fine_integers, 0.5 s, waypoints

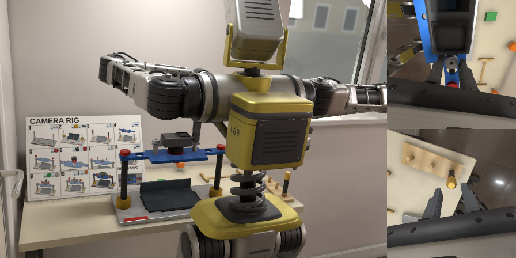R 282 -359 148, 0 0 -100, -87 -50 0, 36. L 336 17 260, 0 0 -100, 97 -25 0, 28. Base. Camera -772 477 668, 88 -36 -30, -35 -93 8
28238,-35932,14751,-27187,15718,17,3590,33590,1736,25965,-24779,-19281,19,2788,0,0,0

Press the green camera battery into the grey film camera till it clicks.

28246,-35887,14782,-27188,15719,17,3590,33875,1876,28722,-24743,-19332,14,2787,-4,1,1
